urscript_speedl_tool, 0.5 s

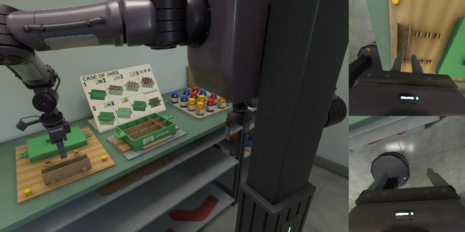R 284 544 912, 0 100 0, 88 0 48, 110. L -424 451 659, -1 100 0, -57 -1 82, 25. Base. Camera 1349, -2 43 90, 100 4 0

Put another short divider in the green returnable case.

speedl(in_tool([0.000, 0.000, 0.000, 0.00, 0.00, 0.00]), a=5) # right
rq_move(0) # right
speedl(in_tool([0.004, 0.000, 0.090, 0.00, 0.00, 0.00]), a=5) # left
rq_move(255) # left
set_base([0.000, 0.000, 0.000])
